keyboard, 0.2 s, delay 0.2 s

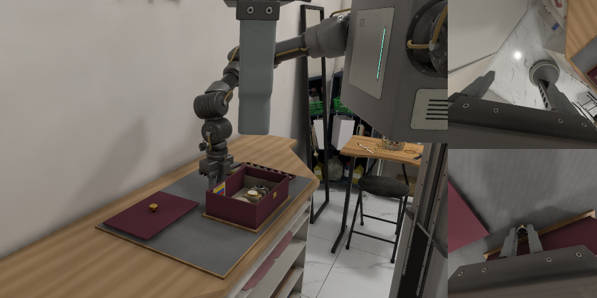R -15 519 1078, 0 100 0, 69 0 73, 21. L 24 60 303, 0 100 0, 4 0 100, 110. Base. Camera 552, 1 32 95, 100 -2 0

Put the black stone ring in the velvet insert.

R> d8 r37 w6 q1 x21
